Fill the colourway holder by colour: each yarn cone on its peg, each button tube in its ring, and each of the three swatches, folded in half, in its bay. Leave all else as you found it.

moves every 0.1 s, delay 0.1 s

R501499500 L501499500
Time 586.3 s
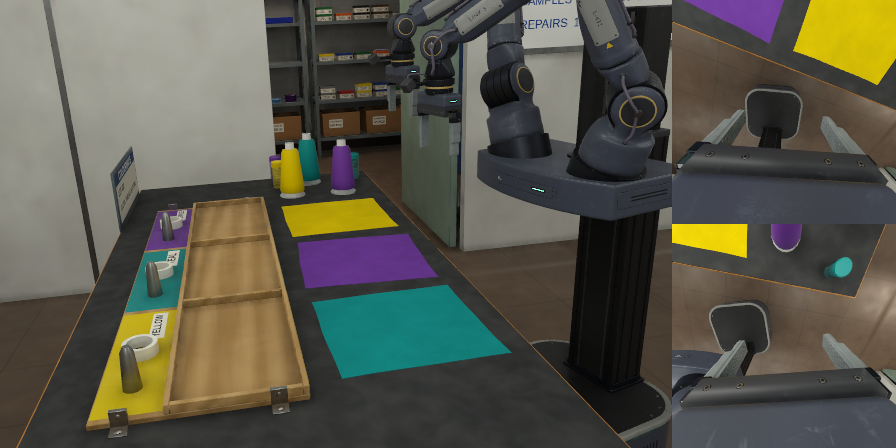C518 R544564689500600499458501591110e613470702 L555573601500600500458500591110e612472567

R501496499 L501496499
R502489499e501491500 L501490499e501491500
R502481499e501483501 L502481499e501482500
R502476500e501477501 L502475500e501477500
R501475500e501478501 L502476500e501477499
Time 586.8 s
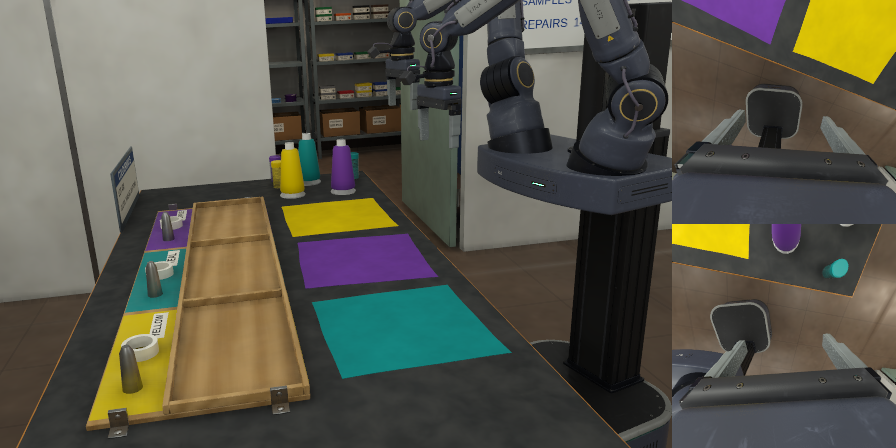C518 R544560689500600499458501591110e613466702 L555569601500600500458500591110e613469567

R501479500e499478499 L501480500e499479500
R501486499e497481498 L501487499e498483501
Le498492500
hold
hold
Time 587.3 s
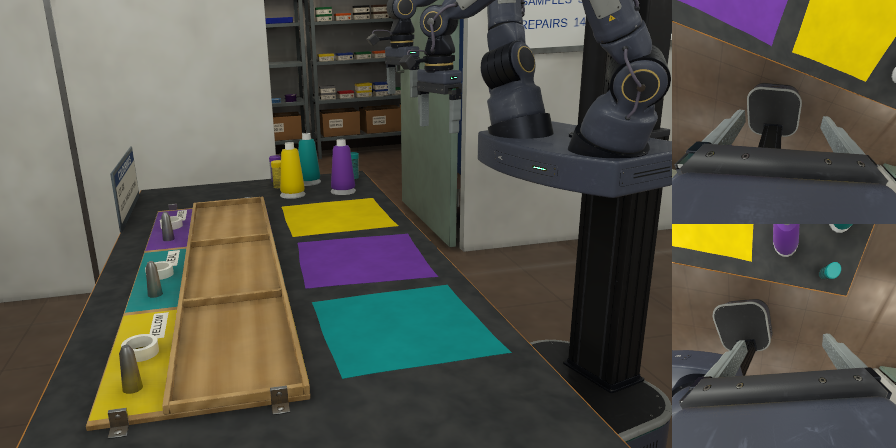C518 R544551689500600499458501591110e612457702 L555561601500600500458500591110e612460568

hold
hold
B502498498
B508492493
B517483486
B526473477
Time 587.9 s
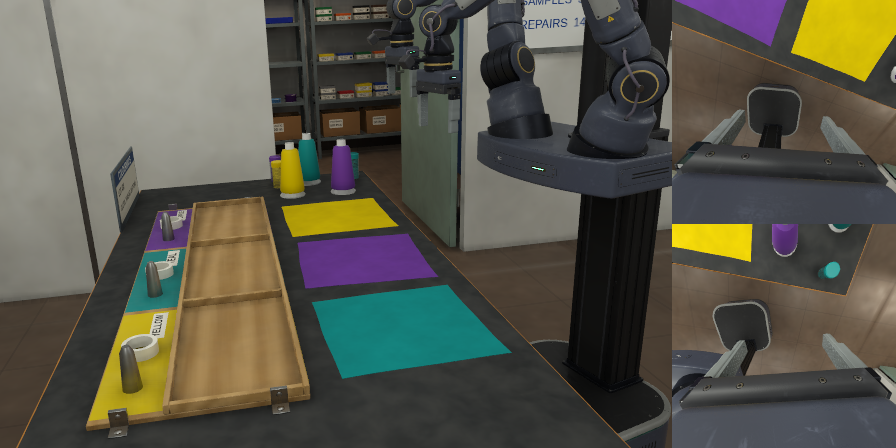C518 R544551690500600500459500591110e612457703 L554561601500600500458500591110e610460568

L498500501 B534464470
B539457465
B543453461
B544451459
B544452460
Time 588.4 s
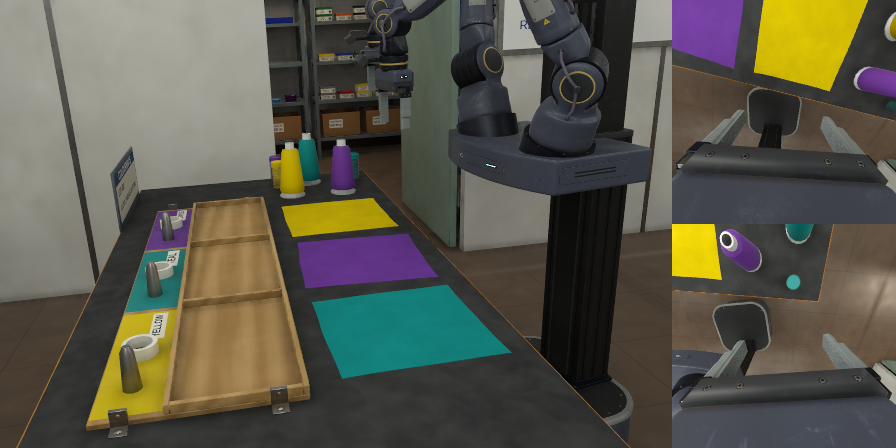C518 R527551711500600500469500595110e597457716 L528561622500600500469500595110e581460582

B541456463
B536462468
R504498498 B530469473
B521478482
B512488489
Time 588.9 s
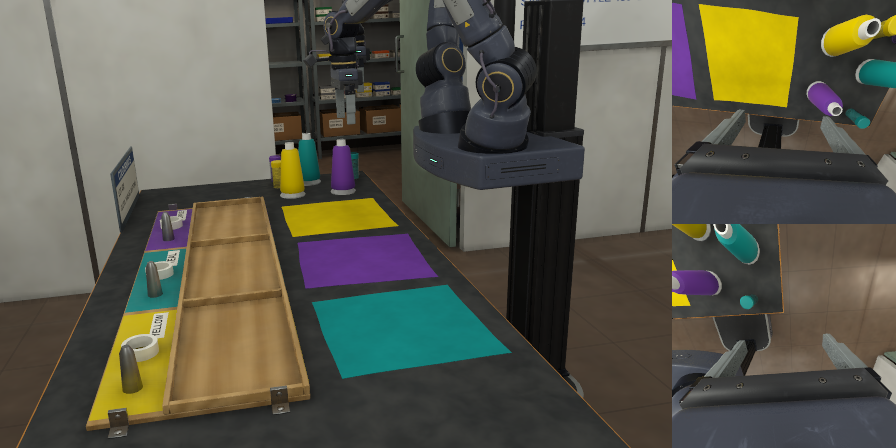C518 R512552738500600499481501598110e582457734 L501561649501600500481500598110e549460603

hold
hold
hold
hold
hold
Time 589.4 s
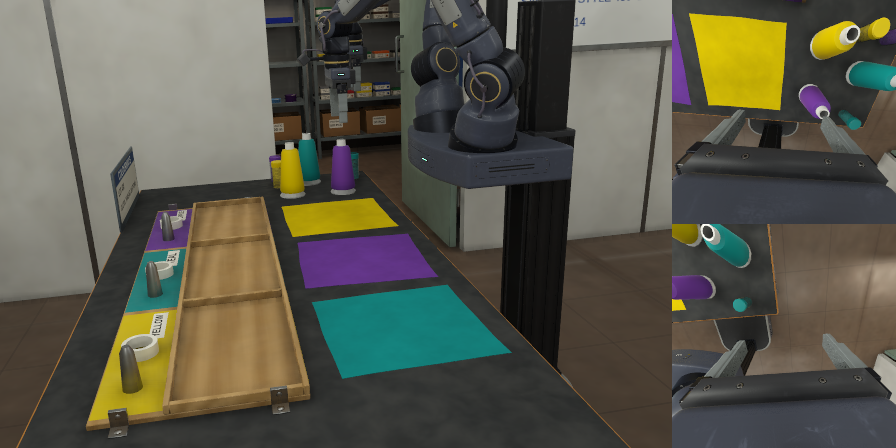C518 R511551741500600499483501599110e580457736 L499561653500600500483500598110e545460606

R497503495500498501466 L496502501501503502466
R493506489499497503500 L492504503501507505500
R486511482498495505500 L486508506501511508500
R482514479498494506500 L482510509502514510500
R479517476498492506500 L480512510502516511500
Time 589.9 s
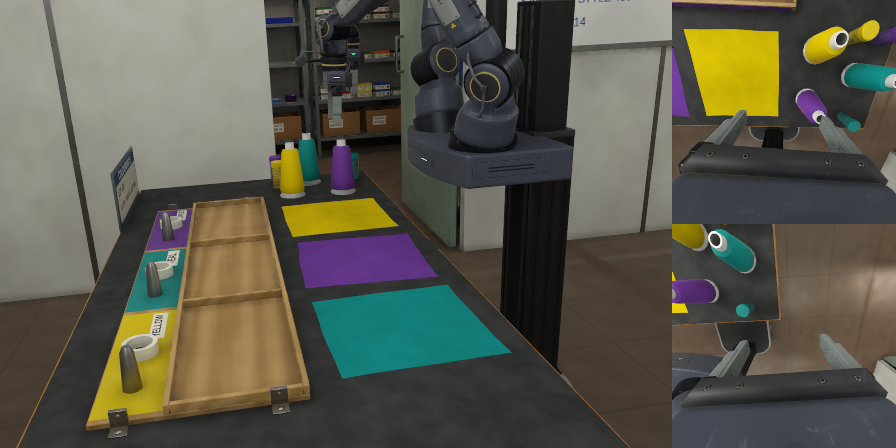C518 R507554738497600498479501598095e577456735 L495563655495600502491498600099e543461607

R477518474497492507500 L479512510503516511500
R476519473497491508500 L479512511503516511500
R476519473497491508500 L479512511502516511500
R476519472497491508500 L479511511502516511500
R476519472497492508500 L479511510503516511500
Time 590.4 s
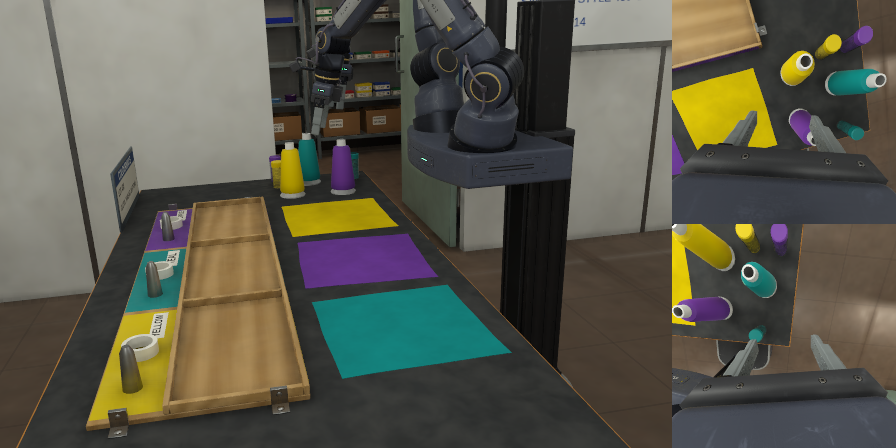C518 R496563727487599493466502594076e561454728 L484569660479597509517495598076e539464610

R476518473497492508500 L479511510503515511500
R477518474497492507500 L480511511502515511500
R480516477497492507500 L481510511502515511500
R483514479498493506500 L483509510502514510500
R488509484498495505500 L487507507502511508500
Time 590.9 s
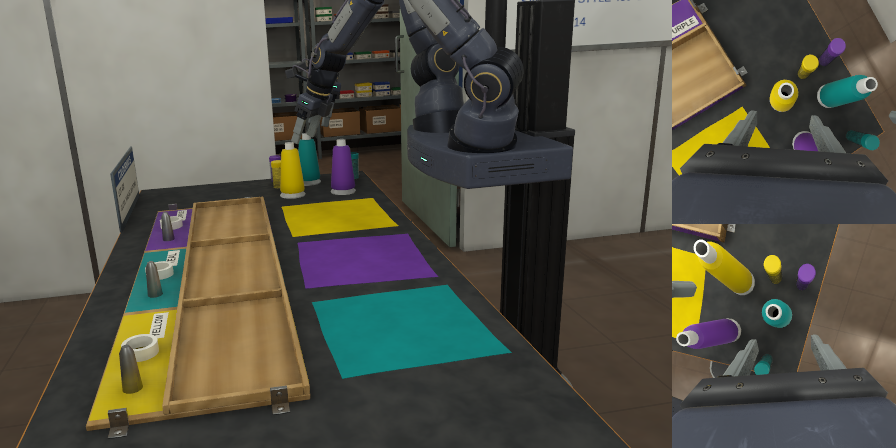C518 R481574712475596485451501587076e544455722 L472575667464591522548497588076e533469612

R492505489499497503500 L491505505502508506500
R496502495
R499500497 L500500500
hold
hold
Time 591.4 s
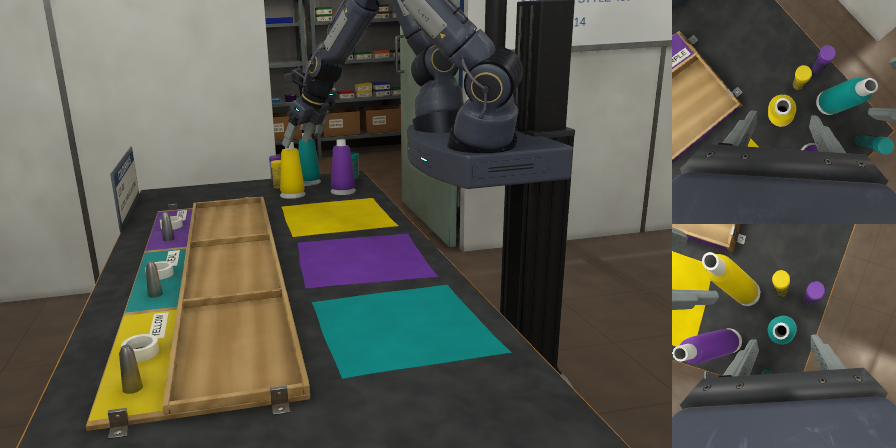C518 R477577708471594482447500585076e538457721 L468578670459587529558500582076e530471613

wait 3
R502498499 L502498498
hold
R502498499
hold
hold
R497509496499499500500 L496509502
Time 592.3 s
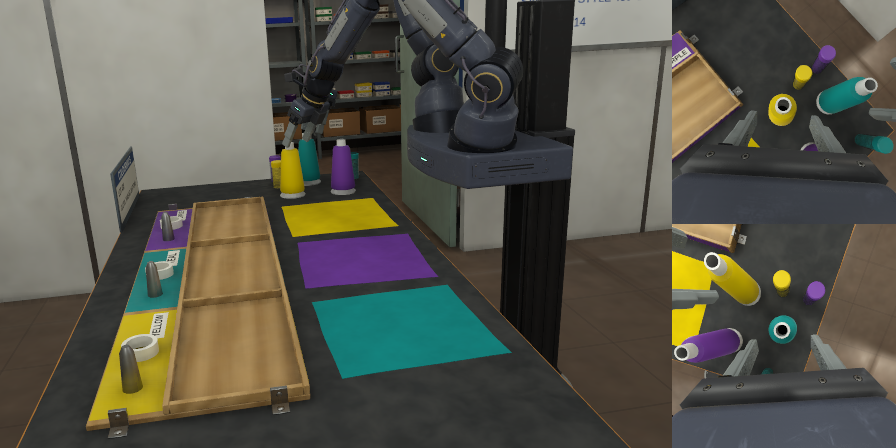C518 R477577708471594482447500585076e539457721 L468578669459587529558500582076e530471612

R493519493 L492519505
R490528491 L488527507
R490530490500500501500 L486528508500500501500
R493526492 L489524507
R495520495500500501471 L492517506500500501471
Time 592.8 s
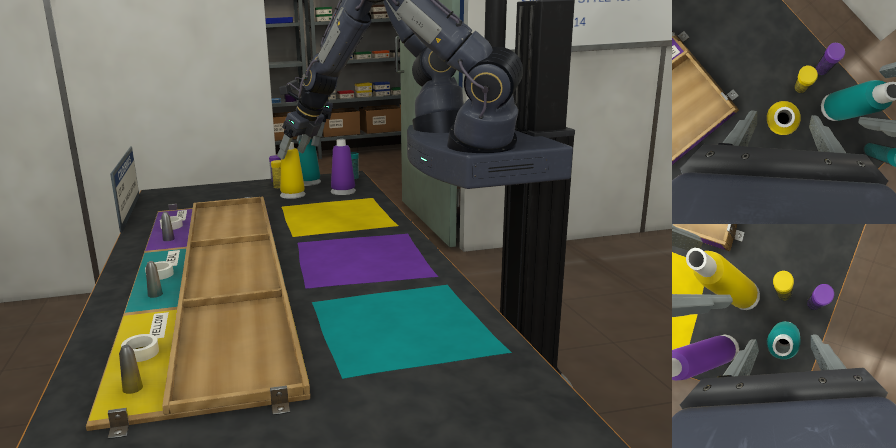C518 R473587704471594481446501584076e527463722 L463588672459587529558500582076e524478618

R498511497 L496509503
R500505498 L499504501500500500500
hold
R501499499 L501500499
hold
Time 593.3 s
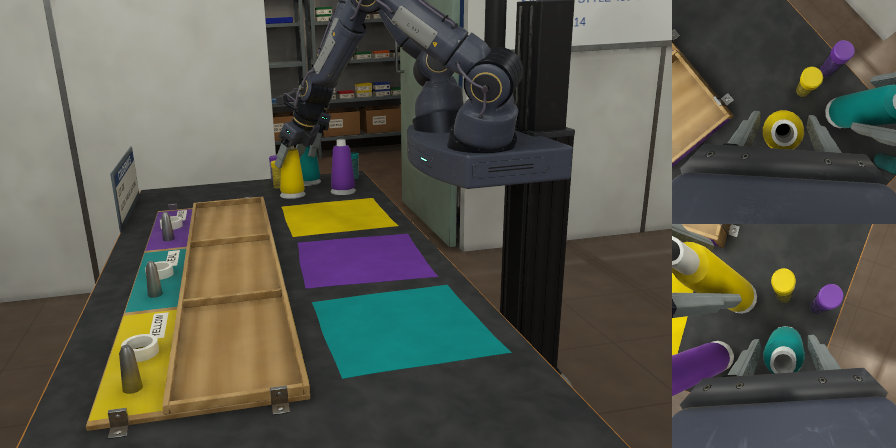C518 R472593703471594481447500584061e521467724 L461593674459587529558500582061e522482622

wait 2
R501499499500500500493 L501500500500500500493
R501499499500500500504 L501500500500500500504
R501498499 L501498500
R501491499 L502489499
R501483499 L501478497
R501474497 L500468487500497500500
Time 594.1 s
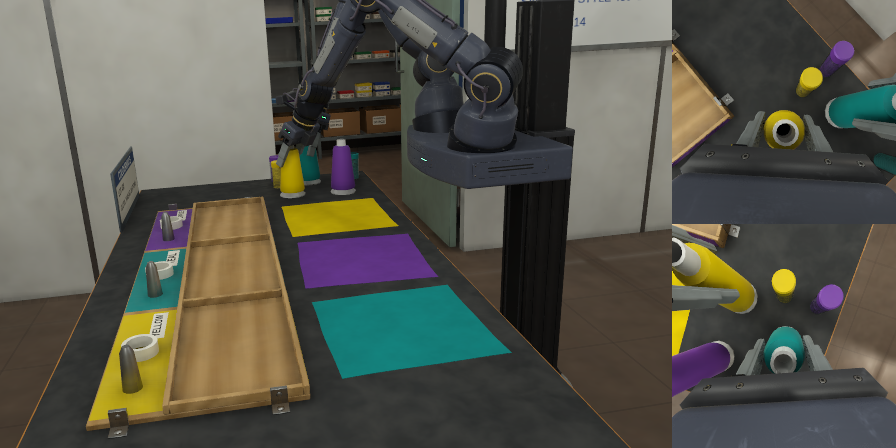C518 R471593703471594481446500584053e522467723 L461592674459587529558500582053e522482621

R501468492500501500500 L498466474500494500500
R500467484500503500500 L496474460500491500500
R499468476500504500500 L494484450500489501500
R498473470501505500500 L494491445500488500500
R497475467501505501500 L494490445500488500500
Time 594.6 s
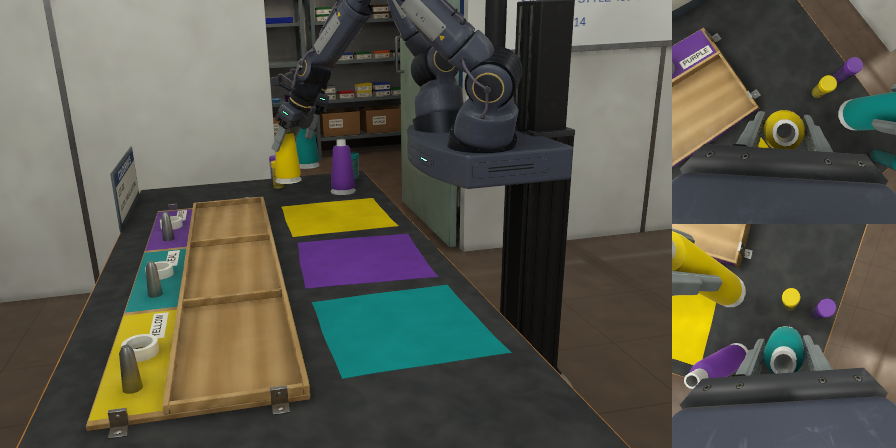C518 R471578697471594482449501586053e533458714 L458579659456587524548500588053e528473610

R493478464500506501500e510493466 L494490445500487500500
R489480463500506500500 L494490444500487500500e508493475
R483485465500505500500 L494491446500488500500e507496475
R477490467500504500500 L494491445500488500500e508497476
R472494470500504501500 L494491446500488500500e508497478
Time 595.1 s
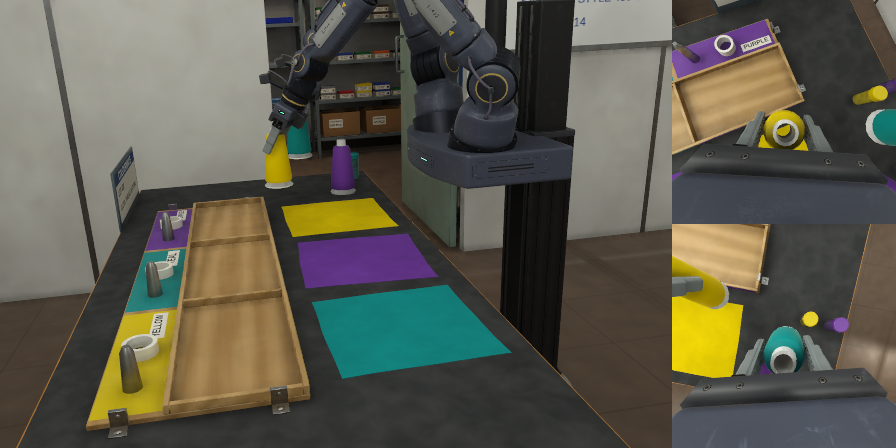C518 R466568680469594486458500591053e537455697 L454574631452587514527500596053e532469597

R470497473500504501500 L494491447500487500500e507498478
R468498473499504501500 L494490445499487501500e507499478
R468499474499503500500 L495490446499488501500e506500479
R468499474500503500500 L495490445500488500500e506501480
R470499475500503500500 L495491447500488500500e504502482
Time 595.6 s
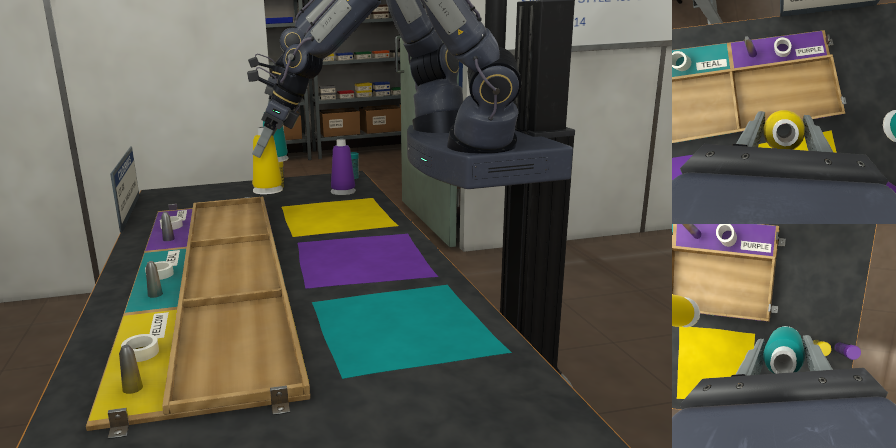C518 R451567667468594487464500593053e528462683 L450571605450587503507500600053e536467585

R472499477500503501500 L495491448500488500500
R476498481500503501500 L496492454500489500500
R483498486 L497493465500491500500
R489498491 L498494476499494501500
R495499496 L499496488
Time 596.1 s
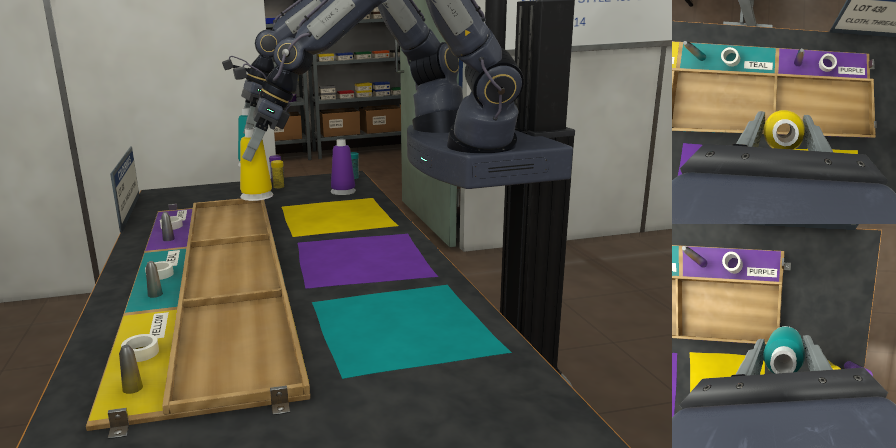C518 R436567655467594490469500595053e521470673 L447567579451587493487500599053e539468577

R499499499 L500498496500499500500
hold
hold
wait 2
R501499502500501500500 L501498502
L501498503
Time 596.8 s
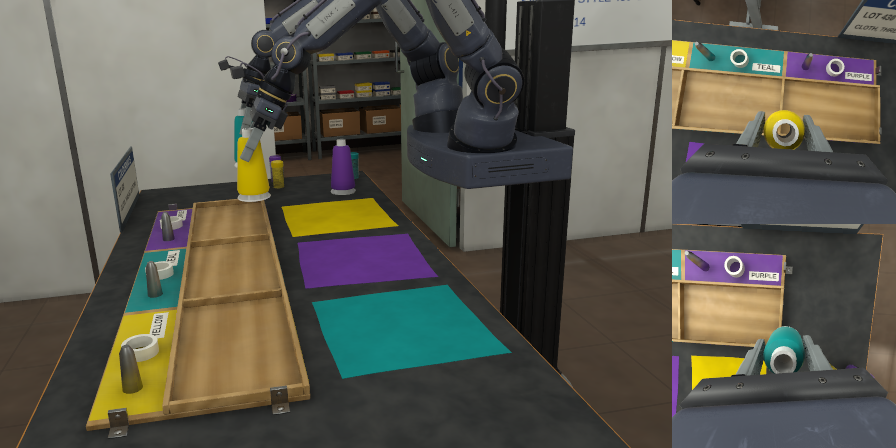C518 R434567653467594489469500595053e520471672 L446566574451587491483500599053e539469576

R501499502
hold
hold
hold
B500502500
B501506500
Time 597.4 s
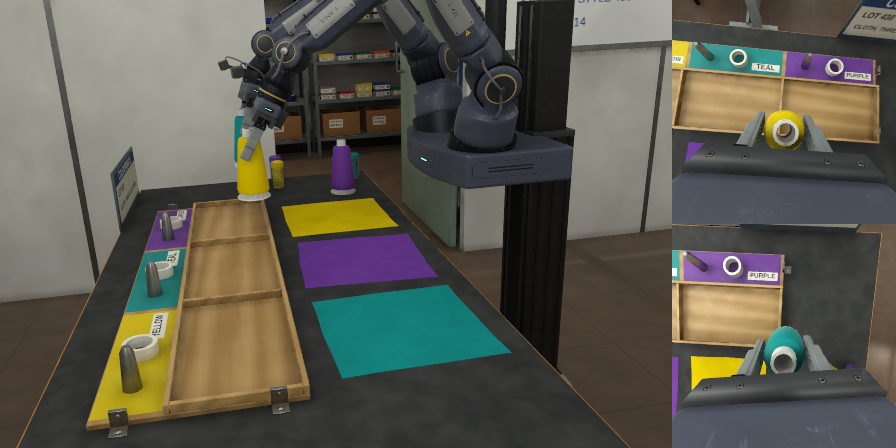C518 R434567654467594490470500595053e520471672 L446566575451587491483500599053e539468576

R501498500 B502514500
B504522500
B506530500
B507537500
B508544500
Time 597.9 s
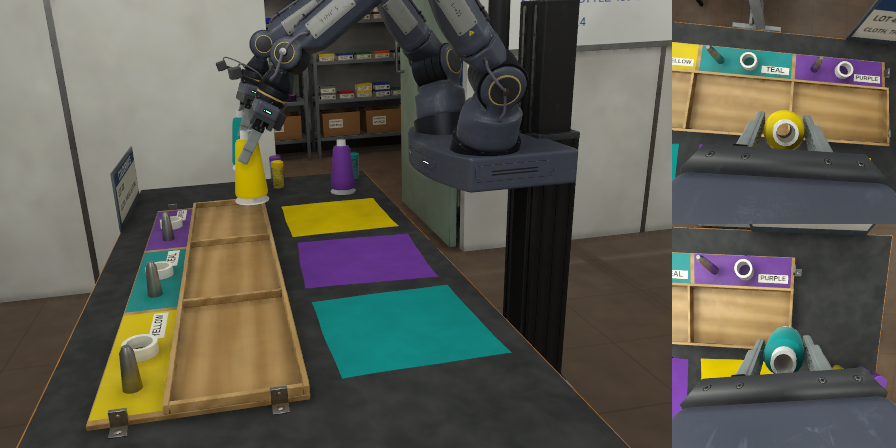C518 R434567644467594490470500595053e520471664 L446566565451587491483500599053e539468568

L502499500 B509551500
B510557500
B511560500
B512566500
B513569500
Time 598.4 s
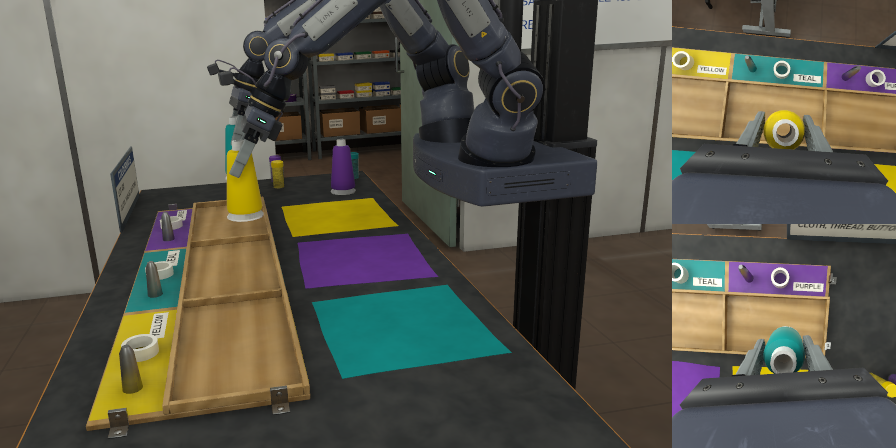C518 R434566615467594490470500595053e520471636 L446566536451587491483500599053e538468541

B513571500
B513572500
B513573500
B513574500
B514573500
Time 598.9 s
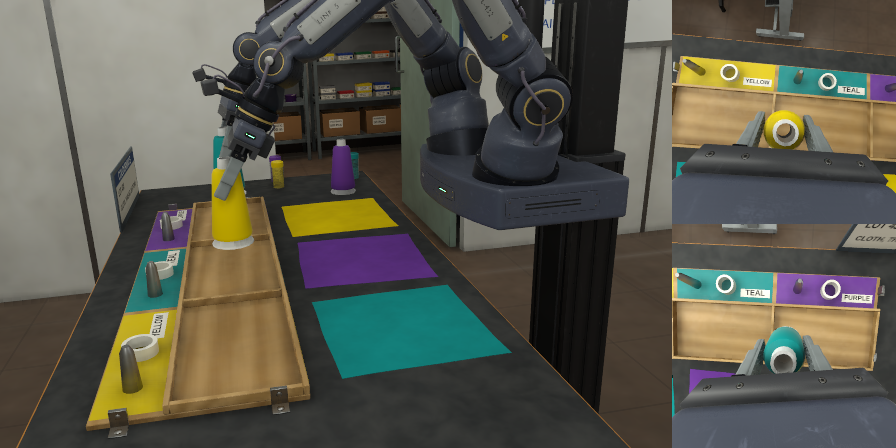C518 R433567577467594490470500595053e519471599 L446566498451587491483500599053e538468503

B513571500
B512568500
B512565500
B512561500
B510555500
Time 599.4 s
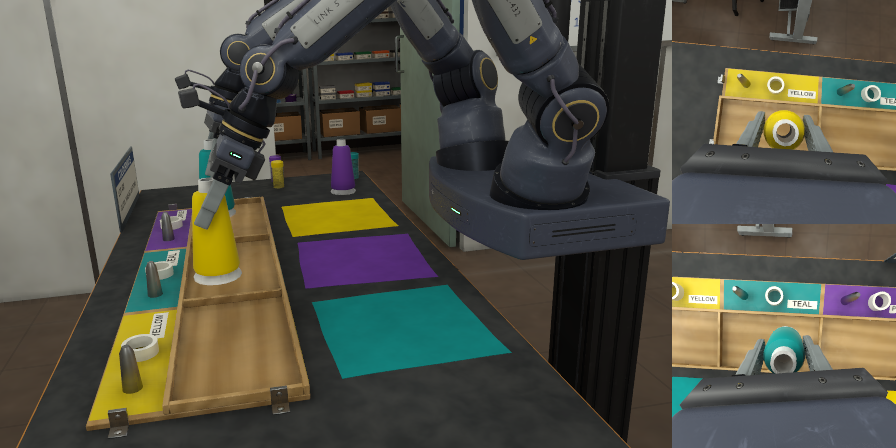C518 R433566540467594490470500595053e519471562 L446566462451587492483500599053e538468466

B509551500
B508543500
B506535500
B505529500
B504522500
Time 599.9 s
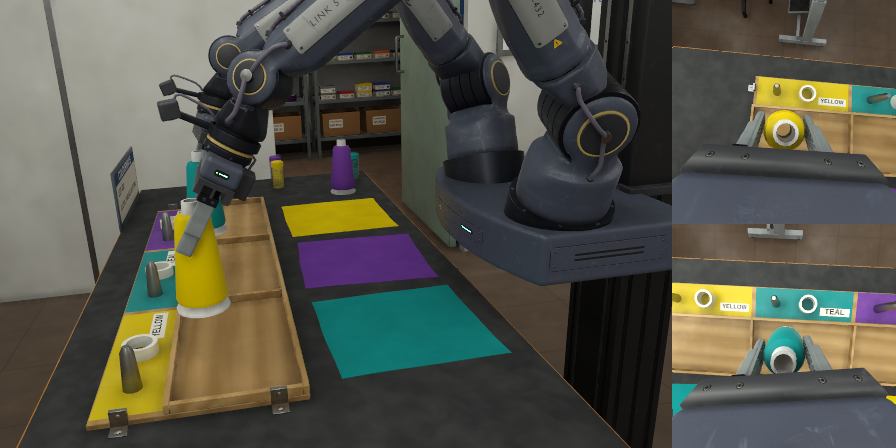C518 R433567517467594490470500595053e519471537 L446566438451587492483500599053e538468442

B503514500
hold
hold
hold
hold
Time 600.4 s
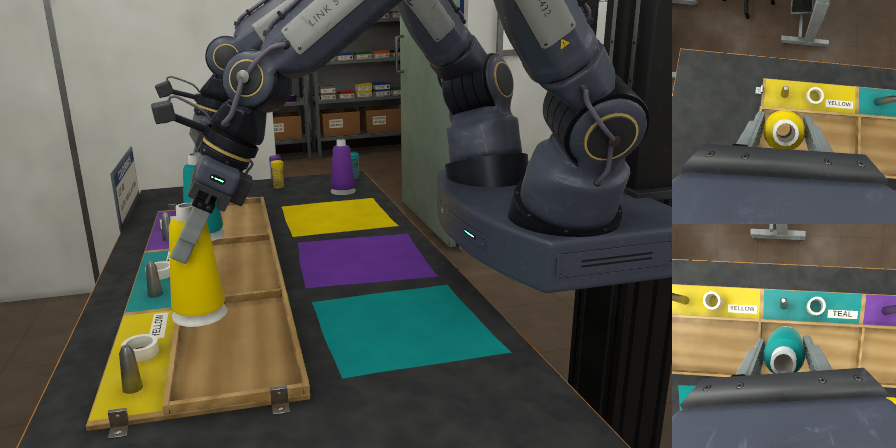C518 R433567512467594490470500595053e519471531 L445566434451587491483500599053e538468435

hold
hold
hold
hold
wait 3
R491498498 L491498499
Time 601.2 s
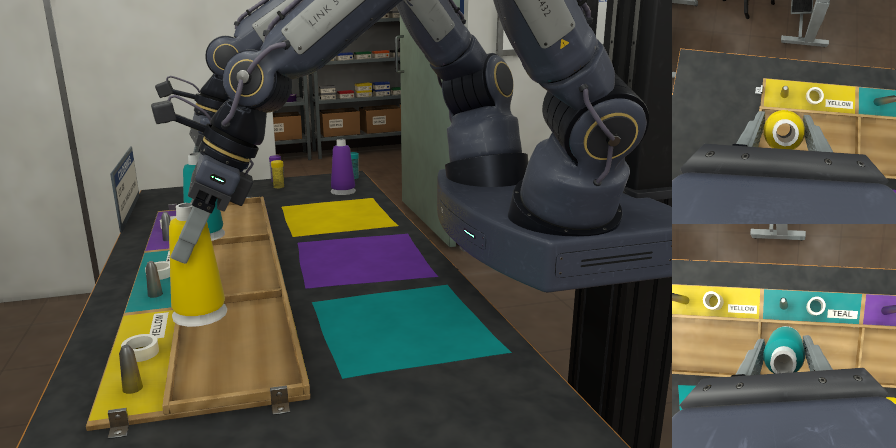C518 R433567512467594490470500595053e519471531 L445566434451587491483500599053e538468435

R479497494 L479497497
R465497491 L464496495
R459497488 L457496493
R458502488 L457502494
R464510490500501501500 L463510494
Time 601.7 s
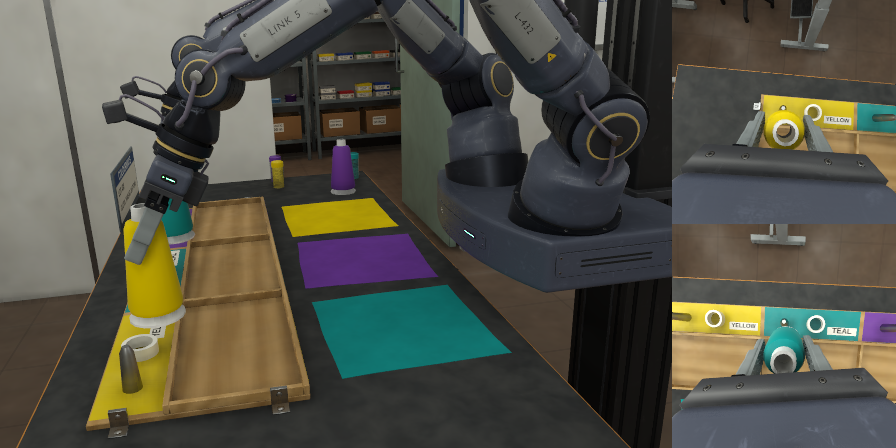C518 R418566508468594490470500595053e510480529 L430565431451587492483500599053e530476434

R476520493 L475520496
R488527496 L487527498
R497531499 L496531500
R501532501 L500531501
R502531501 L501531501
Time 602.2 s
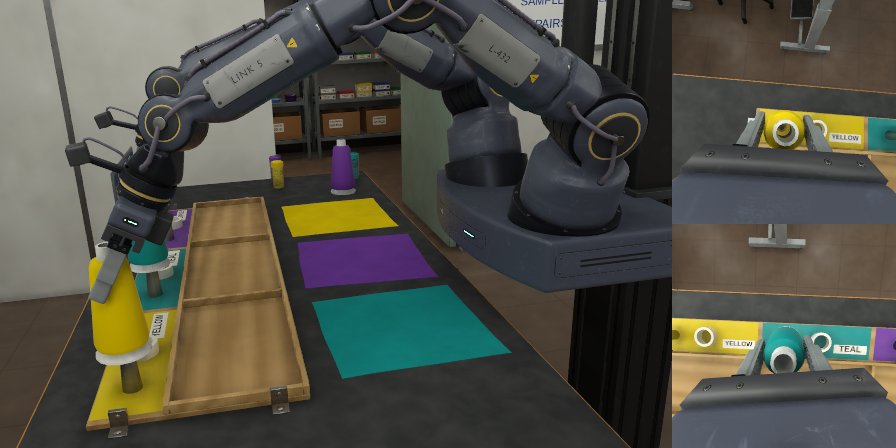C518 R408579506467594490471500596053e500495527 L420578430451587491483500599053e519489434

R502529501 L502529501
R501522500 L502523501
R501516501 L502516500
R501508501 L502509500
hold
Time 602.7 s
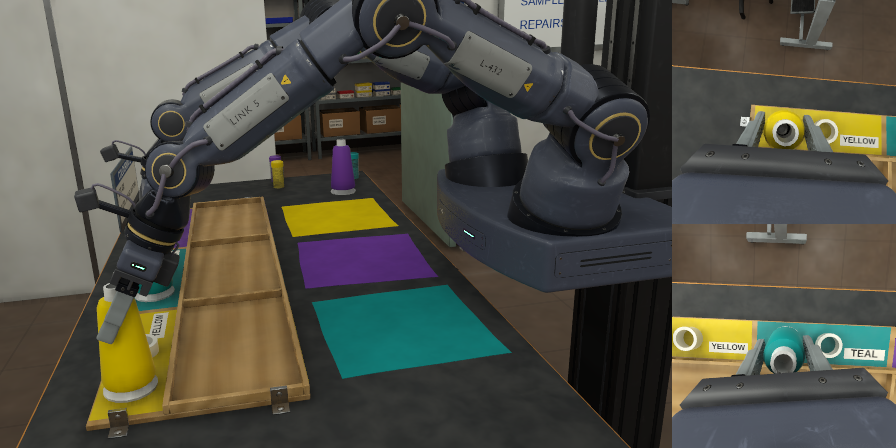C518 R408591506467594490471500596053e497501526 L420591430451587491483500599054e514495435

L501500501
hold
R501501500500500499521 L501501501500501500521
hold
hold
hold
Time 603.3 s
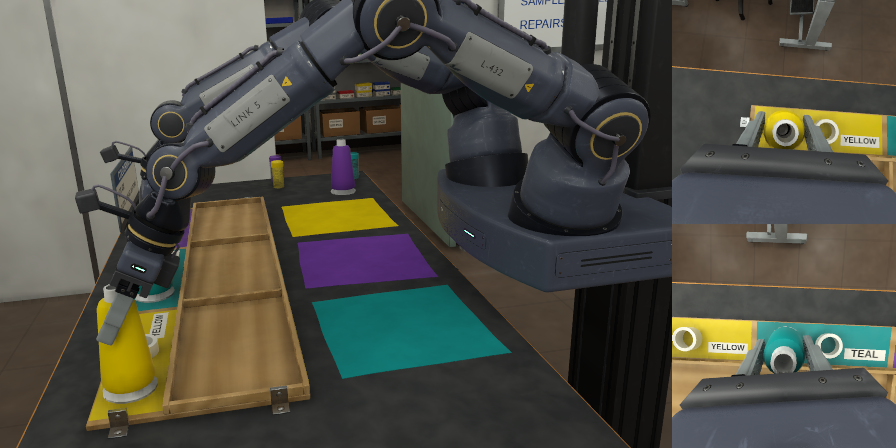C518 R408591506467594490471500596053e497502526 L420591430450586492484500599053e514496434

hold
hold
R502497501 L502496501
R505490502 L507488502
R507483503 L513478504
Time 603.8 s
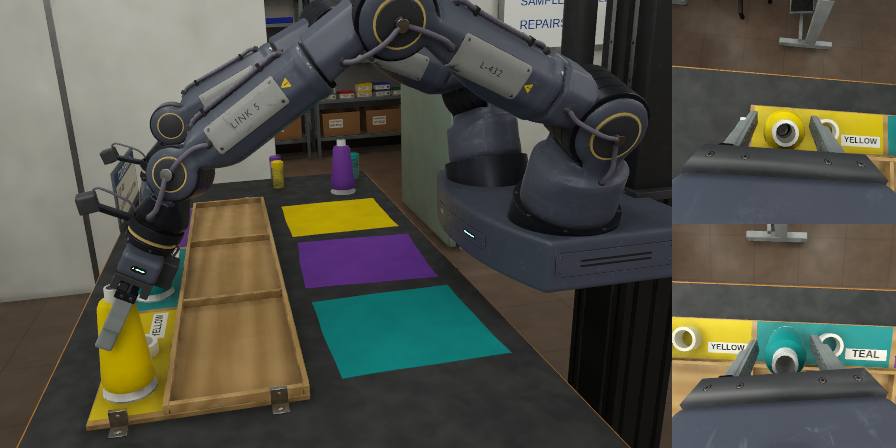C518 R408592506467594490471500596074e497502526 L420591430451587492484500599074e514496434

R510474504e510481499 L521469509
R512468505500500500490e513478499 L527467516500502499500
R512463506500501500500 L531476528500505498500
R512463510500504500500 L534487539499507498500
R514474519500508500500 L535495546499508498500
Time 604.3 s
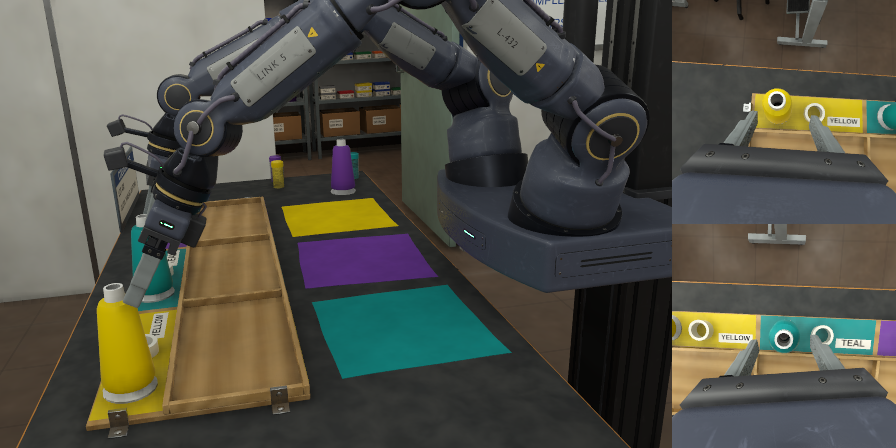C518 R413579507467594490471500596068e503491526 L431579436451587493487500599074e524481436

R518485527500513500500 L536496549500509497500
R520495532500515500500 L536497548500509497500
R521498532500516500500 L535497548500509497500
R520499532500515500500 L535497547500508498500
R520499531500515500500 L535497547500508498500
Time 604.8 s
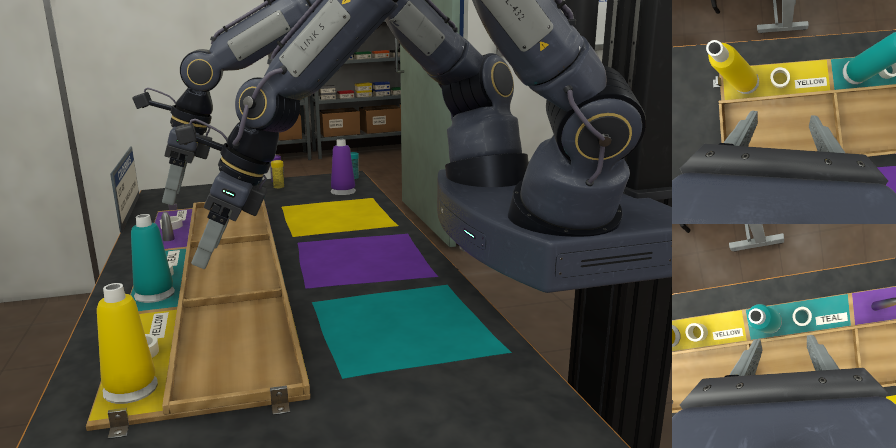C518 R422572520466594497493500600064e511480528 L449577460454589500502501600074e531470447

R520499531500515500500 L535497546499508497500
R521499531500516500500 L534497547499509497500e511490517
R521500532500516500500 L535497548500509497500
R520499531500515500500 L535497546500508498500
R520500531500515499500 L536497547500509498500
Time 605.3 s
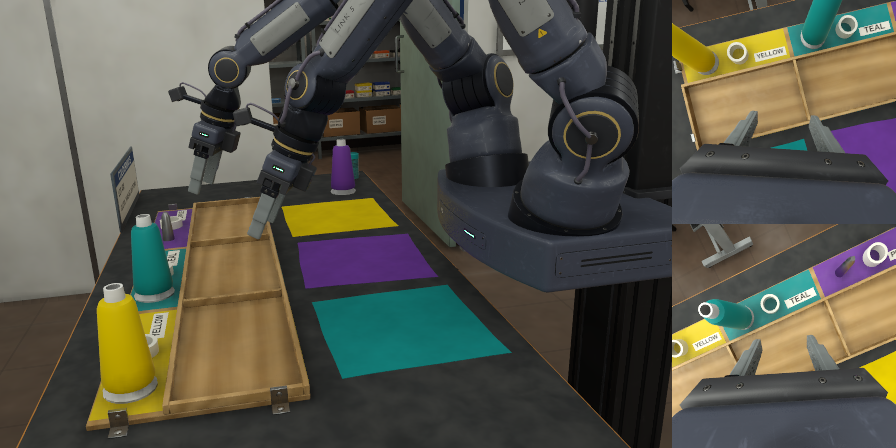C518 R432572536466594506520501598064e518473528 L467575484458591506517502598074e538463458

R521500531500516499500 L536497548500509497500
R521503531500516500500 L535497547500509497500
R522506531501515500500 L536497547500509497500
R521511531501515500500 L535497546500508498500
R521515530500515500500 L535497547500508498500
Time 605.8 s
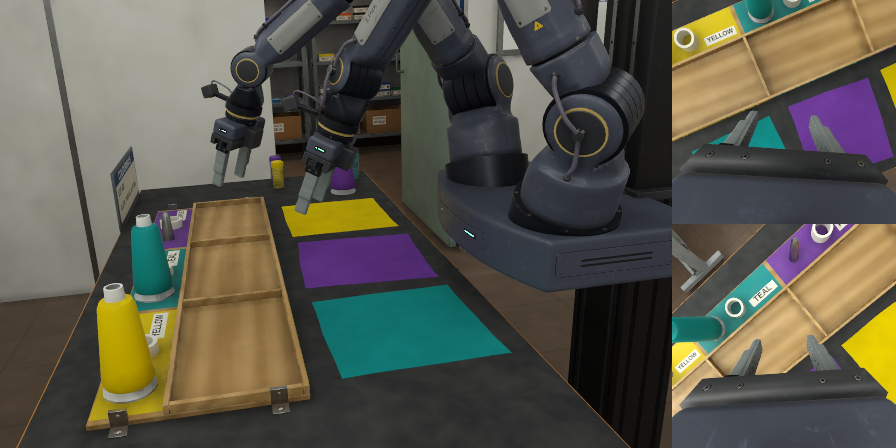C518 R443573552470594515546501589064e521470528 L485574508464592511532501595074e545459469

R519519528500514500500e492507497 L534498544500508497500
R517519525500512500500e491508497 L532497542500508497500
R513516518500509500500e491508498 L526498533500506498500
R509511512500506500500e493505501 L518499523500505499500
R505505505500503500500 L509499511
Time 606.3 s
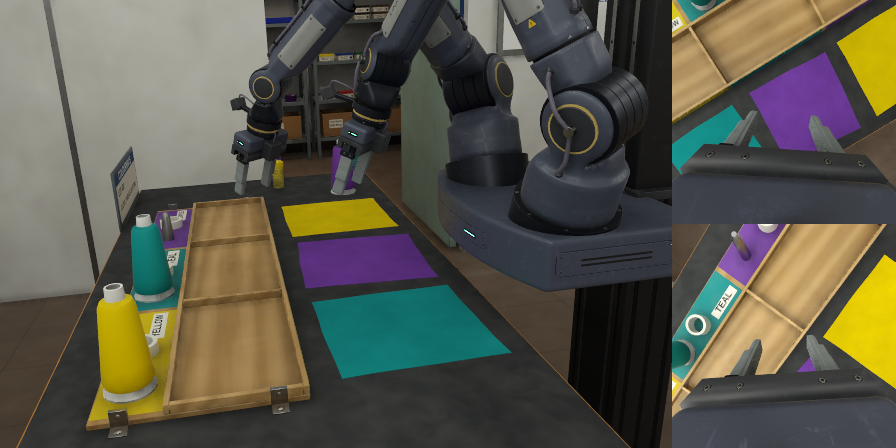C518 R451582565474594521565501576064e518473528 L502573529469594515545500589074e550459478

hold
R501499499
hold
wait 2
R501499499 L501499499
L501499498
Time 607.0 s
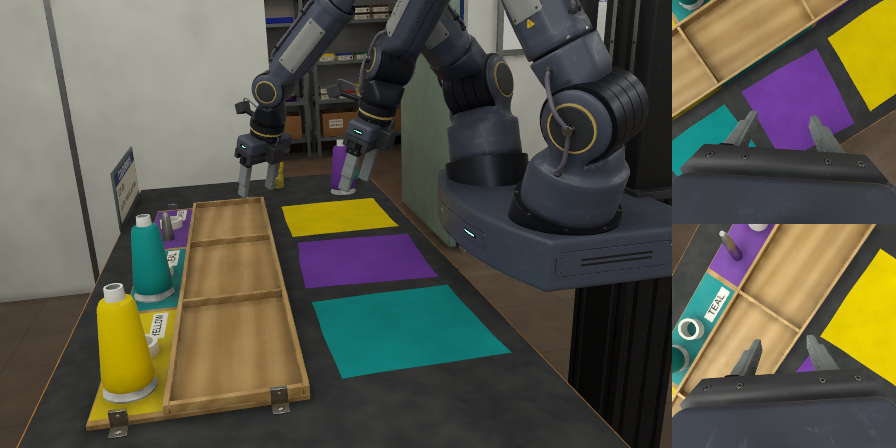C518 R453584567475594522567501574064e518473528 L504573532470594516547500588074e550459479

hold
R501499499
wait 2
B500498500
B499493500
B497485500
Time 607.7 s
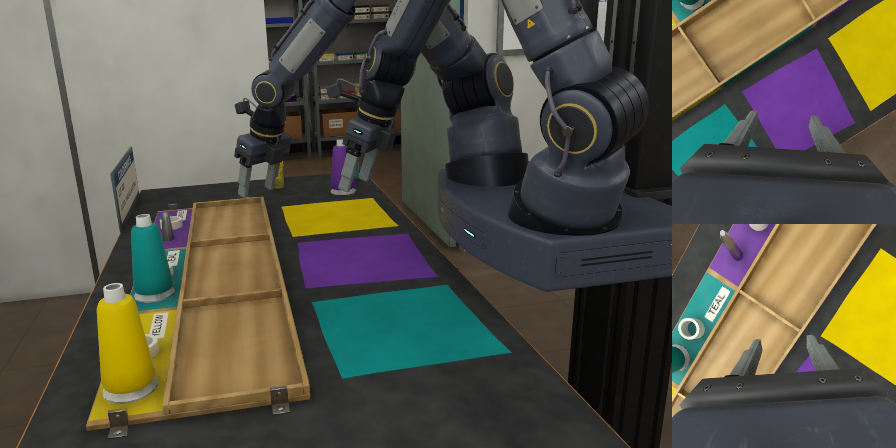C518 R453584566475594522567500574064e518473528 L504573532470594516547500588074e550459479

B496477500
B495468500
B493461500
B492454500
B491448500
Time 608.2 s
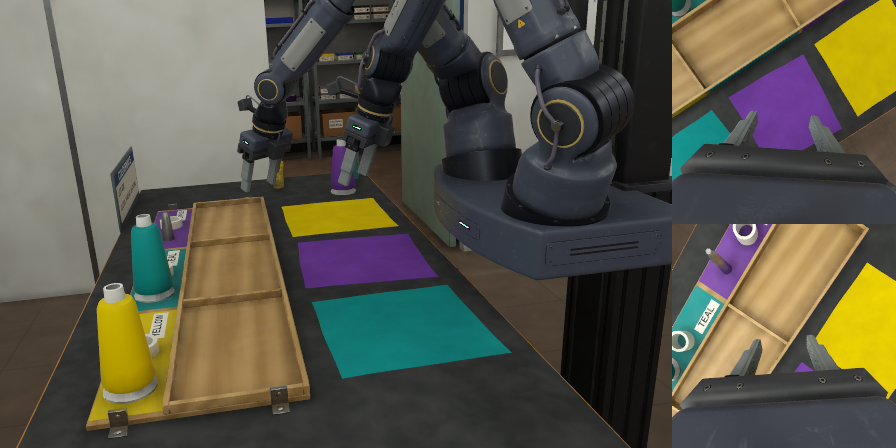C518 R452584579475594522567500574064e518473541 L504573544470594516547500588074e550459492

B490443500
B489438500
B488433500
B488431500
B488429500
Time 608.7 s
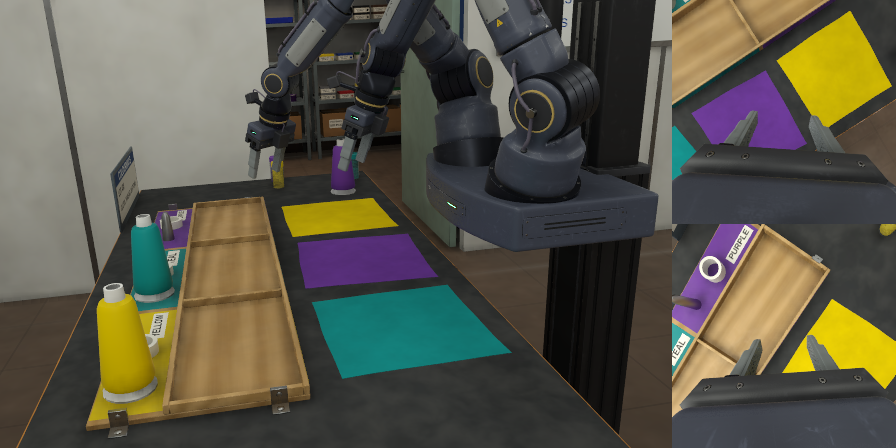C518 R453583606475594522567500574064e518473572 L504573572470594516547500588074e550459523

B487426500
B487426500
B488427500
B488427500
B488430500
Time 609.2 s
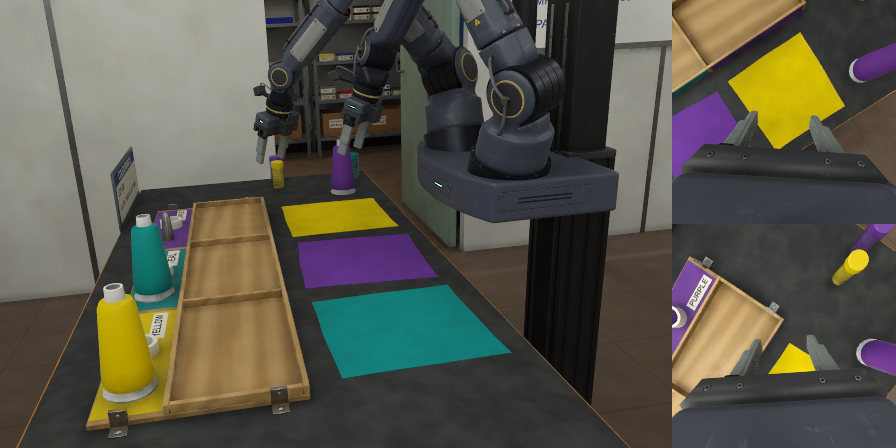C518 R452584645475594522567501574064e517473610 L504573610470594516547500588074e550459561

B488433500
B489436500
B490442500
B491446500
B492453500
